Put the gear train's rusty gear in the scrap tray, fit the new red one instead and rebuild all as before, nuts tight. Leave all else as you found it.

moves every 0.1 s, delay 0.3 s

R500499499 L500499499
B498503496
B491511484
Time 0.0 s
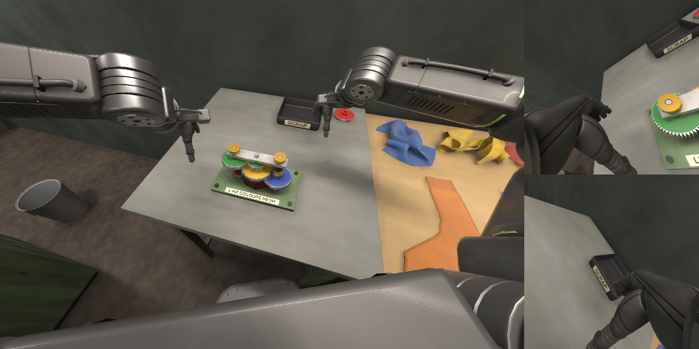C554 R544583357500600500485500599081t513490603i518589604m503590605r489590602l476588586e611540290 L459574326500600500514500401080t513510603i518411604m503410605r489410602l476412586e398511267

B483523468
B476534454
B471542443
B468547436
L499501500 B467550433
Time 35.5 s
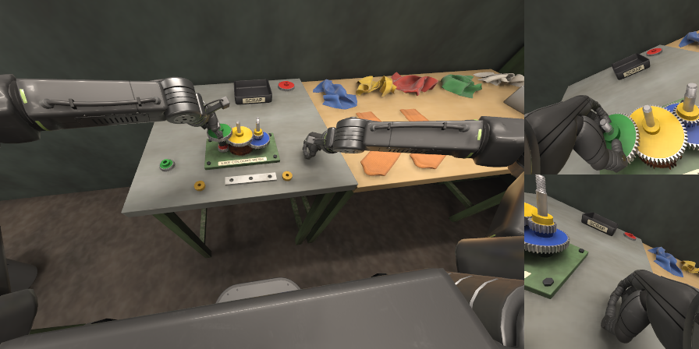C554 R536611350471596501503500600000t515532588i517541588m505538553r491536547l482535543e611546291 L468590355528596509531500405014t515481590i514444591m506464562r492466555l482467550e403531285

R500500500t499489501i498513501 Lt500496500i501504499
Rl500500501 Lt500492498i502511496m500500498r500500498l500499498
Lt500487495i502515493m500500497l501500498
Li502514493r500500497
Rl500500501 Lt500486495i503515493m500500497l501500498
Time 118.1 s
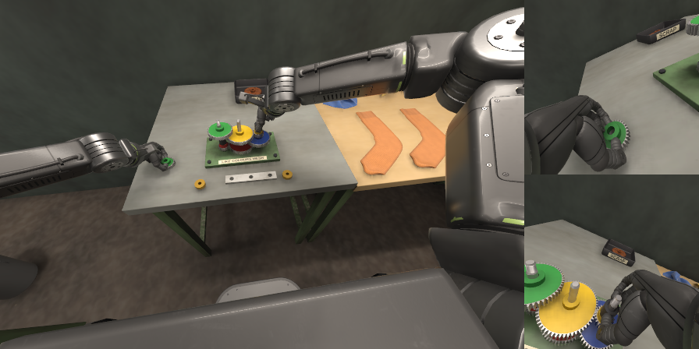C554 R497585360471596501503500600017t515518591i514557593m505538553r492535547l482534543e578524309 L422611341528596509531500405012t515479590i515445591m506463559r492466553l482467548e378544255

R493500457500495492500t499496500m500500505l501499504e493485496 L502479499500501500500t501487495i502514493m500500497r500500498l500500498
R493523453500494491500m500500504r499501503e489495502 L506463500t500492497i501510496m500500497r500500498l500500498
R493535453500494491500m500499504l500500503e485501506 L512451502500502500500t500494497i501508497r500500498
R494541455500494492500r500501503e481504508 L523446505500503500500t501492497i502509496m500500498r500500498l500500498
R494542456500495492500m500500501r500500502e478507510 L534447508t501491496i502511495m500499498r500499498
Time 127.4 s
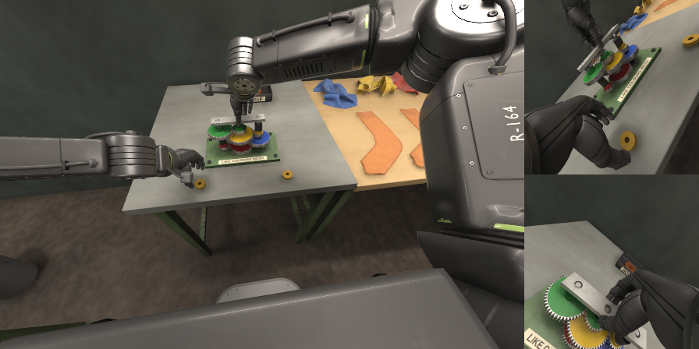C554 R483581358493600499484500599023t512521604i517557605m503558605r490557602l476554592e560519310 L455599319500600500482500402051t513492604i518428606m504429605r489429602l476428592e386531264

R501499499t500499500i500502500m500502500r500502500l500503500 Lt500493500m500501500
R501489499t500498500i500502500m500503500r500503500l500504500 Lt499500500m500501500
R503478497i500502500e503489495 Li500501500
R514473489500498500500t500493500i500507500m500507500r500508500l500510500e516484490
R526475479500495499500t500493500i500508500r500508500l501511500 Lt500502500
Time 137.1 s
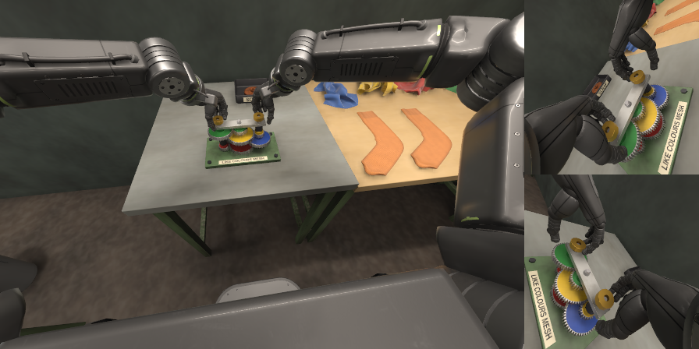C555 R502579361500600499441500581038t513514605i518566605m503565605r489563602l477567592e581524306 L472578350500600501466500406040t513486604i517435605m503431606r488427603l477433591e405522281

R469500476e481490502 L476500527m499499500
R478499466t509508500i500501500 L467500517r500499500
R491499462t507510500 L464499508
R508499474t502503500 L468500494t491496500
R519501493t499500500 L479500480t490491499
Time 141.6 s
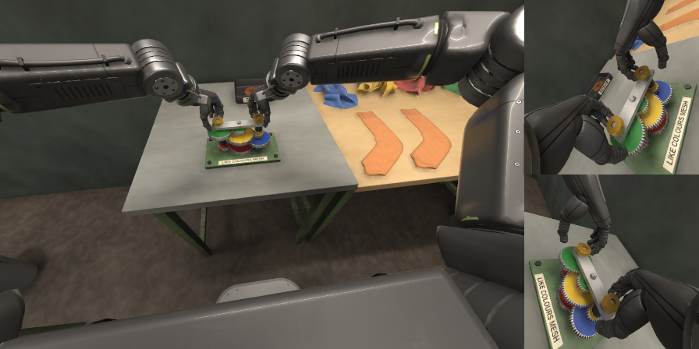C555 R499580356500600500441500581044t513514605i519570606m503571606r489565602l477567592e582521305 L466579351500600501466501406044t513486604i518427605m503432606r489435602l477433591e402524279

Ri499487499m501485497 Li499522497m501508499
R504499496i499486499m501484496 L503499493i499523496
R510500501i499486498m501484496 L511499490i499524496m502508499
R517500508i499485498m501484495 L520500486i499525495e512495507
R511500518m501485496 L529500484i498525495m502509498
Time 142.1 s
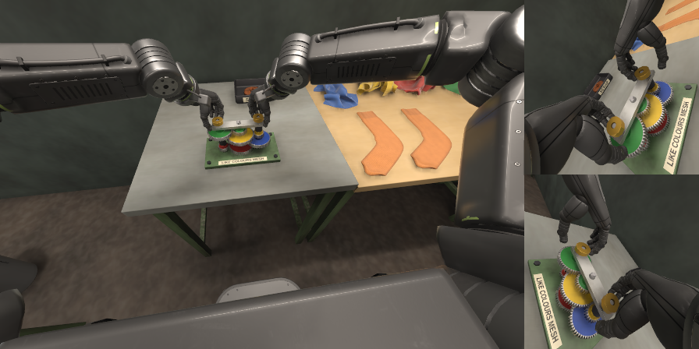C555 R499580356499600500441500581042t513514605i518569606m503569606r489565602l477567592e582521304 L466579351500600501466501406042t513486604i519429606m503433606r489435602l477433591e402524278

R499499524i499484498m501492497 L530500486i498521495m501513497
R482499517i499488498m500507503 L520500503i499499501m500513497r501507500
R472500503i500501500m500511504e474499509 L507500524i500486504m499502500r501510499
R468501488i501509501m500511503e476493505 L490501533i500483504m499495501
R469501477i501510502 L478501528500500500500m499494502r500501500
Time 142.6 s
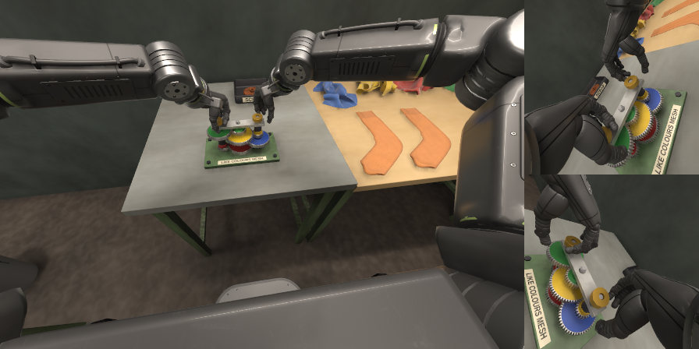C554 R501580363500600500441500581027t513514605i517555604m504552601r489565602l477567592e578524308 L475579349500600501466501406026t513486604i517454601m505440604r489430602l477433591e406522283

R477500466t508507500i501507501 L468499518i500494501m500495501r500499500
R489499461t508511500 L463499510
R506499472t502503500 L467500495t491497500m500499500r500499500e480503487
R518500492i500501500 L477500481e479498483
R525500508t499499500 L497500474
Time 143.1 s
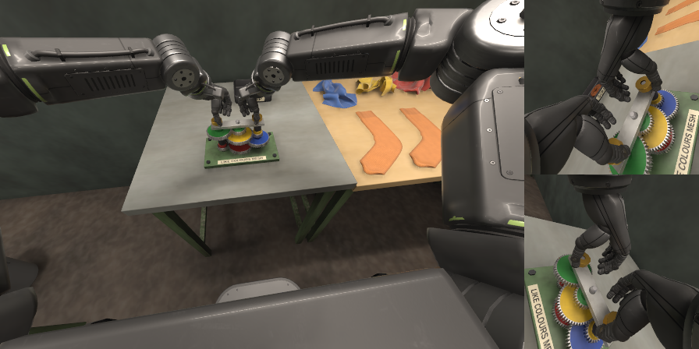C554 R490580357500600500441500581039t512513605i518564605m504564605r489565602l477567592e573520308 L469579359500600500466500406042t523491605i517436606m504436605r489436602l477433591e406526285

R528500514t499499500 L514499475
R530500517r499494500 L525498481t501500500
R530501520m499497500r499492500e512506498 L532499484i501504499
R518500525m498493499 L535499485i503511499
R501499528i498494500m499495499r500499500 L535499486i502512499m502507499
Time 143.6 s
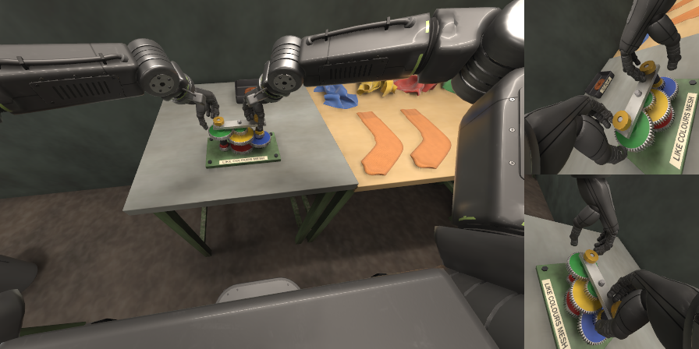C555 R498580355500600500441500581040t513514605i518565605m505570606r490570602l477567592e582521306 L465580353500600501466501406041t512486605i515429606m504436605r489435602l477433591e403524280

R483498517i499496500m500499500r500501500 L523499502i501504500m501510499
R472499501i500499500 L508500522i500499500m500503499r502509500e519505515
R468500486 L490501531e510508510
R468500476 L477501528m500499500r500501500e499509503
R477499466t508507500 L468499518r500499500e490509497
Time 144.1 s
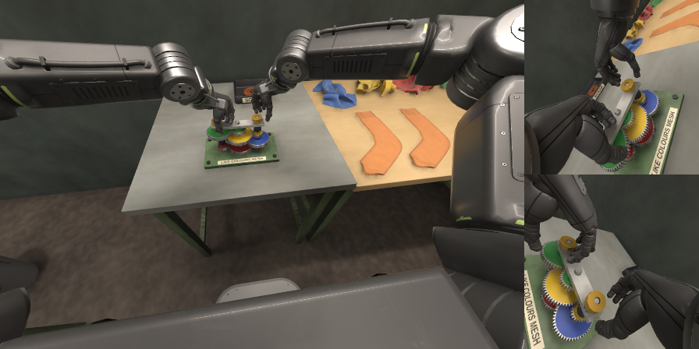C554 R499580365500600499441500581038t513514605i517564605m503564605r489564602l477567592e576523309 L476579351500600500466500406036t513486605i518438605m504436605r489434602l477433591e408524285

R489499461t507510500 L463499510e485508493
R506500473t502503500 L467500495t491497499
R518500492t499500500 L477500481t490491499
R525501508e518503495 L497500474
R528500514 L514499475t500499500
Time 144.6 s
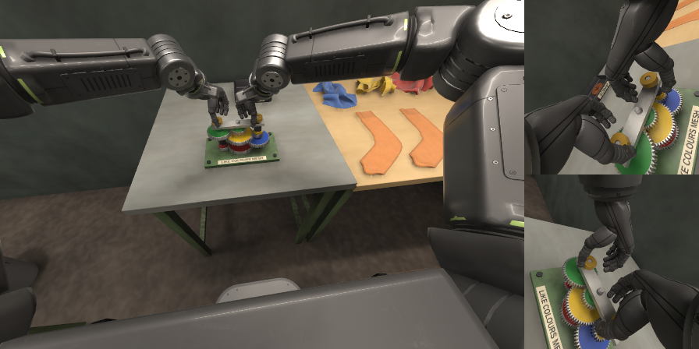C554 R490580353500600500441500581037t514515604i518564605m503564605r489565602l477567592e574519308 L466579360500600500466500406044t518492605i518436605m503436605r490435602l477433591e405526284

R530500518r499494499 L525499481
R530500520r499492499 L532499484i501504500
R518499524m499493499 L536499485i501511500
R501499527r500499500 L535499486i501513500m502507499e518494511
R483498517i499496500m500499500r501501500 L524499502i501505500m502510498e519498513
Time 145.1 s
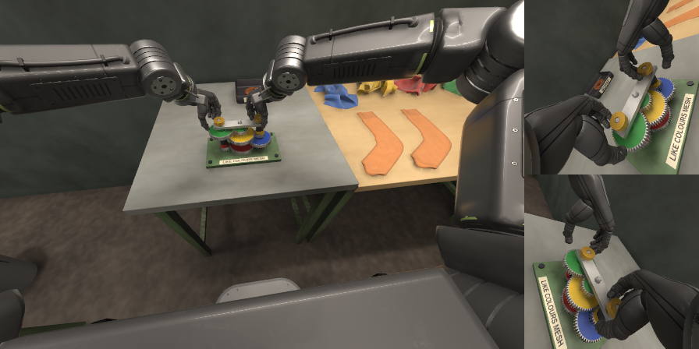C555 R500580357500600500441500580042t513514604i519567606m504570606r489566602l477567592e583521305 L467580352500600501467501406044t512485604i516426605m502432606r490435602l477433591e404524280

R472499501i500499500m500501500 L508499522i501500500m500504499r502509499e519504515
R468500486m500501500r500501500 L490500531i500497500m500501500e510509511
R469500477i500501500 L477501528m500499500r500501500e499510504
R477500467t508507501 L468500519r499499500
R490499461t507510500e501487494 L464499510m500499500
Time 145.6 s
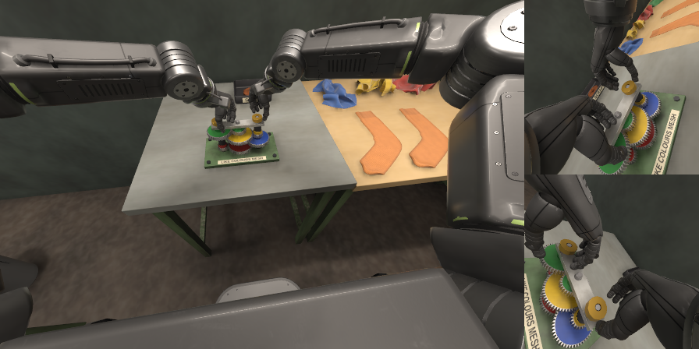C554 R495580363500600499441501581044t506508604i518564605m503565605r490565602l477567592e574523309 L475580355500600500466500406036t512486604i518437605m504437605r490436602l477433591e409524286

R506500472t502504500 L467500495t491498500
R517500492t500501500 L475500481t488494500
R524500508t499499500 L495500474t493494500
R528500515 L513499476t498498500
R531500518r499495500 L526499481t500499500
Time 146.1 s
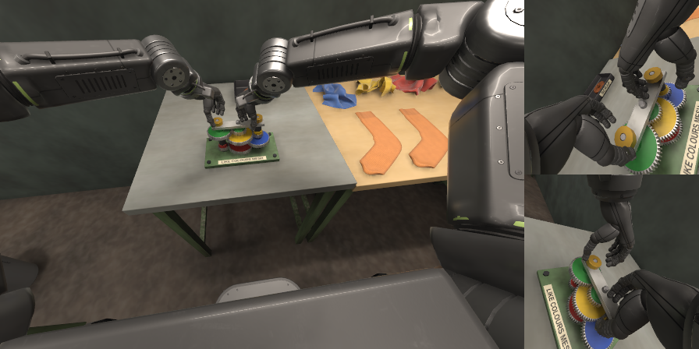C554 R492580352500600500441500581037t514515604i518565605m503565605r489566602l477567592e575519307 L464580359500600500466500406040t514488605i518435605m504436605r489435602l477433591e403527282

R530500520r499492500 L533499484t501501500i501504500e514493508
R518499524m499493499r500496500 L537498484t501501500i502510500e517493510
R502499527i499495500r500499500 L537498485i502513500m502504500e519493511
R484498517m500499500r500501500 L526499502m502510499
R472499501i500499500e472497509 L509499522i501500500r503509500
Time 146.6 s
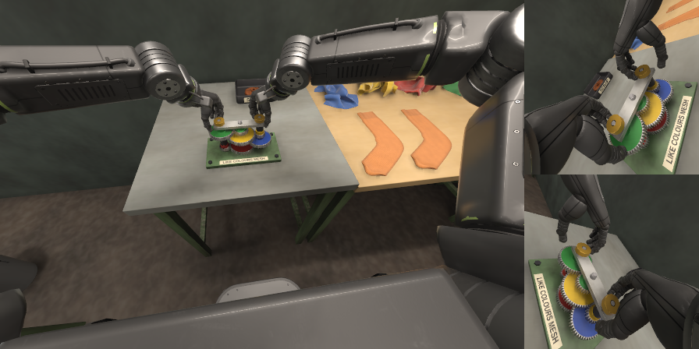C555 R502580358500600499441500581041t513514604i518569606m504566606r489564602l477567592e583522305 L469580351500600501467501406045t512485604i517428605m501428606r489435602l477433591e405524281

R467500486m500501500 L490500531i500498500m500501500r501504500
R468500477 L477501527r500501500
R477499466t508506501 L468500518m500499500
R489499461t508510500 L464499510i500499500r500499500
R506499472t502504500 L467499496
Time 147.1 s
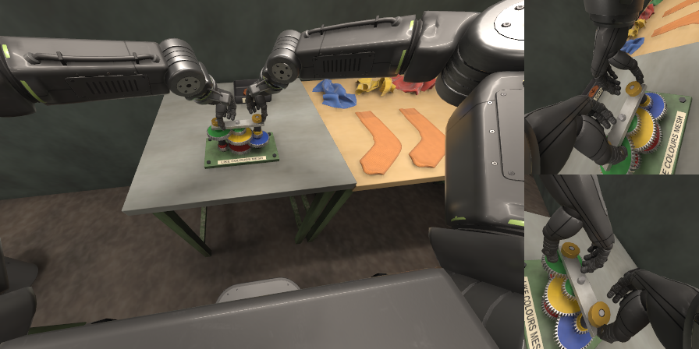C555 R494580362500600499441500581046t505506604i518564606m503564605r489565602l477567592e572521309 L474580357500600500466500406037t512486604i518436605m503436605r490436602l477433591e408525286

R518500491t500501500e517498493 L475500481t487493500e478499482
R524500508 L495501474t494494499e486494486
R527500515500499500500t499499500 L513499477t499498500
R520500518500495500500 L521498491500495500500
R508500518500489500500r499492499 L522498504500489500500t501501500
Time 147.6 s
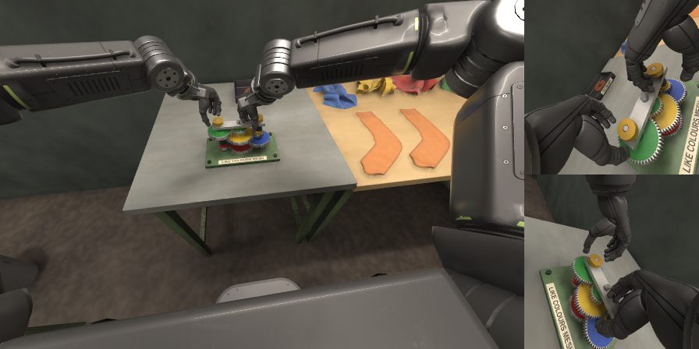C554 R493580352500600500441500581037t514515604i518564605m503565605r490568602l477567592e577518306 L463580356500600500466500406038t513486605i518435605m503435605r489435602l477433591e402526280

R501499513500484500500m499495499 L517499507500485500500i502506500
R498499506500483500500t500502500i500497500m499499500r500498500 L508500505500484500500t501498500i501500500m500502500r500502500l500503500
R497500502501487500500t500508500i500492500m500502500r500494500l500494500 L501501502500488500500t500492500i501496500m500507500r500508500l500509500
R498501500t500512500i500488500r500489500l500490500 L499501500t500489500m500511500r500512500l500512500
Rt500511500i500494500l500490499 Lt500494500i500501500m500506500r500506500l500502500
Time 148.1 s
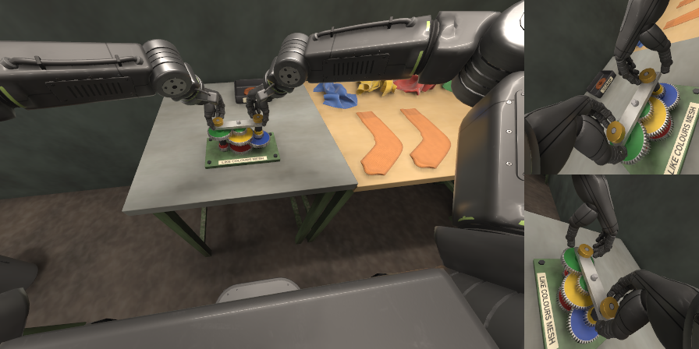C554 R497580359500600500431500572038t513514604i518564605m503565605r489564602l477567592e579523307 L468580355500600500478500402038t512486604i517435605m503435605r490435602l477433591e406524283

Rt500504499i500497499m500498500r500498500l500497499 Lt501493498i500508499m500500499r500499500l500498500
Rt502518494i499490497m500494499 Lt502479493i499516498m500503498
R500501500t503530488i499483494m500490498 Lt504468486i499520496m501508496l500499500
Rt504534485i499480493m500490498 Lt503469486m501509496
Rt504534484i499478492m500491498l500499500 Lt503468486i500516496m501513496r500503500l500503500
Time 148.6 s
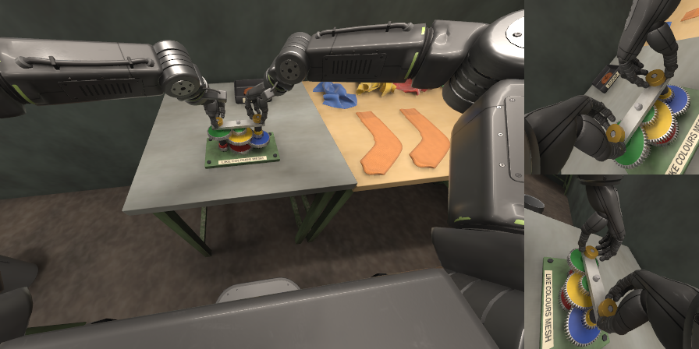C554 R497580360500600500425500566030t513520605i518559606m503566605r489555602l477557591e580525308 L468580356500600500486500401029t513480604i518436605m503440605r489443602l477440591e407523284

Rt503534484i499477491r500497500l500497500 Li500517495r500504500l500504500
R500500501500501500500 Lm500514496
R500500501500507500500i500477492
R500500501500515500500 Lt502468485
R500500501500521500500e489484497
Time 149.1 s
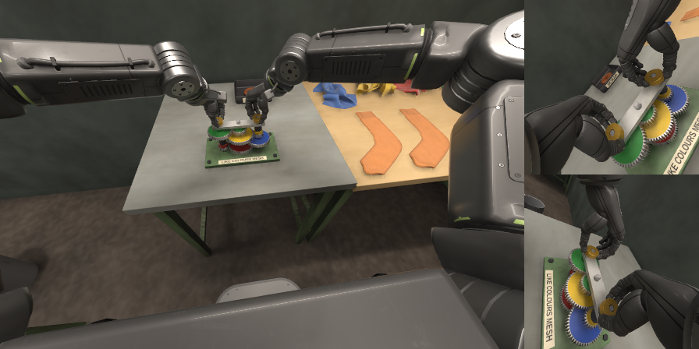C554 R497581360500600500425500566024t513522604i516558605m503559604r489555602l476557591e580525309 L468580356500600500486500401024t514477604i519441605m503440605r489444602l477442591e407523285

R500500502500524500500 L500500500500501500500
R500500502500525500500 L500500500500507500500
R500500502500525500500 L500500500500515500500e494504498
R501500502500525500500 L500500500500521500500
R501500502500525500500 L500500500500524500500
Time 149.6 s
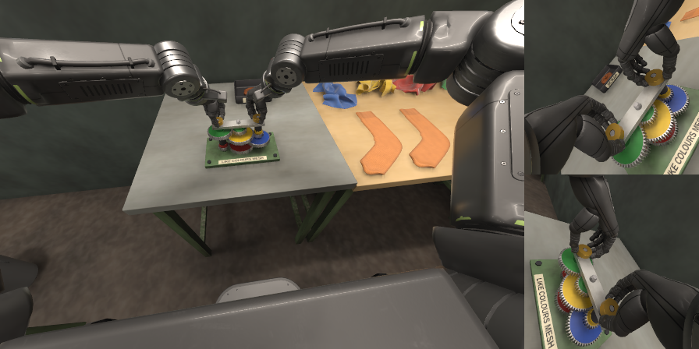C554 R497580360500600500442500581024t511522604i518557606m503560604r489554602l476556591e576520308 L468580356500600500485500401023t514477604i519441605m502440605r489445602l477443591e407524285

R501500502500525500500t509535484i499479492 L500499500500524500500
R502500502500524500500e480490500 L501500500500524500500t498469486m502512496
R502500502501518500500 L502499500500517500500
L502499500500510500500
Rt511535483 Lt494470486
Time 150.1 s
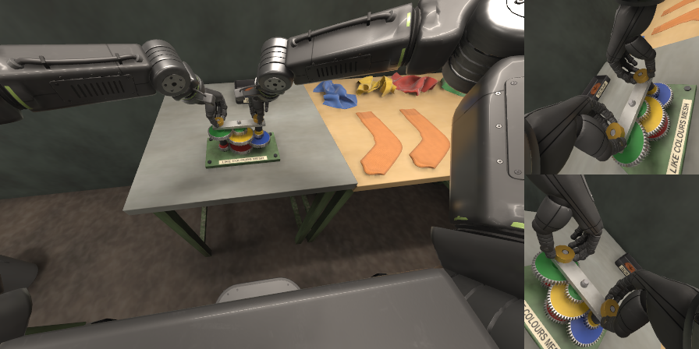C554 R497581360499600499474500597024t509522604i518556605m503560605r489554602l476556591e570515307 L468580356500600500457500410022t518476604i518440605m502442605r489445602l477443591e404528283

hold
Lt493470486
hold
R503499501t506521494i499489497m500495499 Lt495483494i499510498m501507498
Rt500502500i500499500m500499500 L502499500t499498500i500501500m500501500
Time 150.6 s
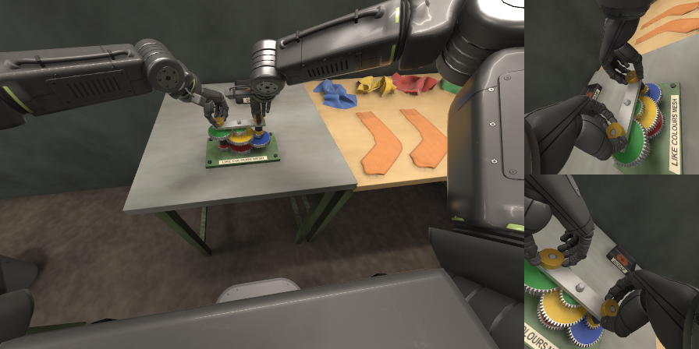C554 R497581360500600500485500599023t510522604i519556605m503560605r489554602l476556591e567514307 L468580356500600500446500416022t519476604i519440605m502442605r489445602l477443591e403529283

Rt499499500i500501500m500501500r500501500l500501500 Lt500501500i500499500m500499500r500499500l500499500
Rt499499500i500501500m500502500r500502500l500502500 Lt500501500i500498500m500498500r500498500l500498500
R505494499t500499499i500502500m500503500r500503500l500503500 L501494499t499501500i500497500m500498500r500497500l500497500
R511484498t499499499i500502500m500503500r500504500l500504500 L499484498500499500500t499501500i500497500m500497500r500496500l500496500
R523476495t500495499i499505499m500505500r500507500l500507500 L492476495500497500500t498505500i500495500m500495500r500493500l500493500
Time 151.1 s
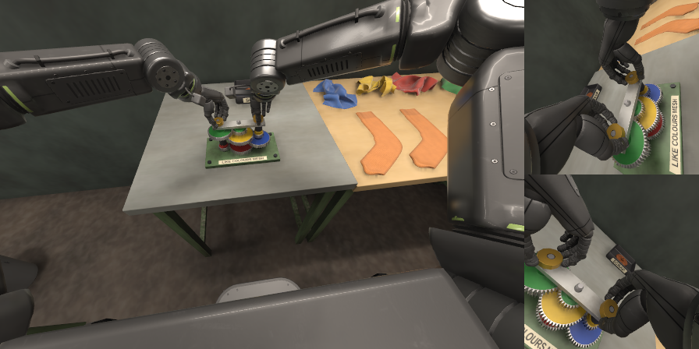C554 R497581360500600500485500599028t510519605i519557606m503561605r489554602l476556591e567514307 L468580355500600500446500416026t520479604i519439605m501440605r489444602l477443591e403529283

R542474492t501490500i499511499m500510500r500512500l501510500 L478472488500494500500t496513500i500489501m501490500r500487500l500488500
R557476489t502486500i499515499m500515500r500515500l501514501 L464476481500492500500t495517500i499484501m501486500r500485500l500485500e477490474
R566478488t502484500i499517500m500518500r500518500l501514499e557499471 L454480478500491500500t496519500i499482500m502483500r500482500l500485498
R564481488499500499500t502483500i499517500m500517500r500518500l500514496 L450485476500490500500t497518500i499485499m501482500r500482500l500487496
R557484490t501485499i499514499r500515500l500513494 L448487476500491500500t498515499i500490499m501486500r500485499l500490495
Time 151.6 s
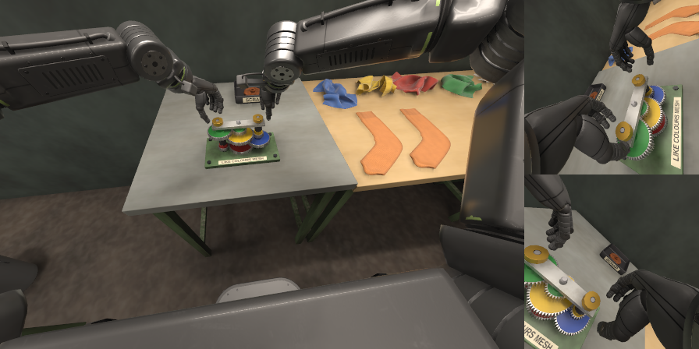C555 R509573358499600501486499599049t511509604i519569605m503572605r489567602l477569592e579511301 L462572352500600500451500413049t516490605i519427606m502430605r489431603l476429592e398526277

R542488492i500509499m500506500 L451490477499491500500r500491499l500492496
R525493495r500506500l499508496 L458491481499493500500
L469494486499495501500
L482496492500497501500
hold
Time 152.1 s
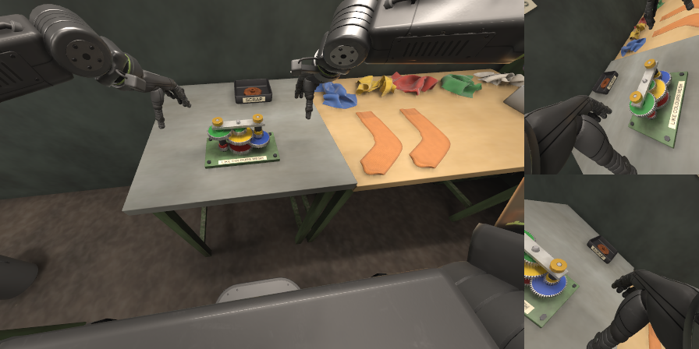C554 R530566355500600500486500599081t512490603i518589604m503589605r489588602l477586587e598513291 L441566343501600500463501407080t513510603i518413605m503411606r489411602l477414587e386527262

L499499498
hold
hold
hold
hold
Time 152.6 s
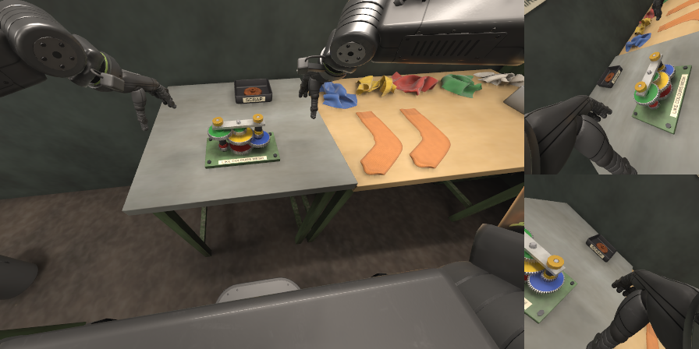C554 R531566355500600500486500599081t512490603i518589604m503590605r489590602l476588586e598513290 L437565341500600500465500406080t513510603i518413605m503411606r489410602l476412586e384528259

hold
hold
hold
hold
hold
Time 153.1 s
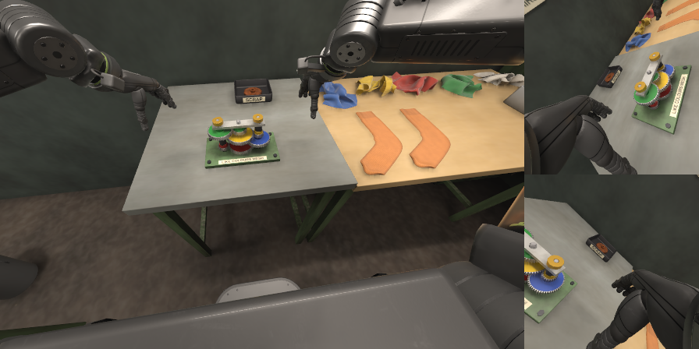C554 R531566355500600500486500599081t512490603i518589604m503590605r489590602l476588586e598513290 L437565341500600500465500406080t512510603i518413605m503411606r489410602l476412586e384528259

hold
hold
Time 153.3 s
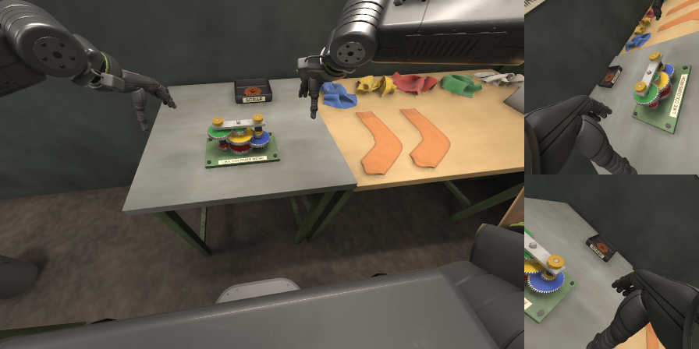C554 R531566355500600500486500599081t512490603i518589604m503590605r489590602l476588586e598513290 L437566341500600500465500406080t512510603i518413605m503411606r489410602l476412586e384528259

hold
hold
hold
hold
hold
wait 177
done
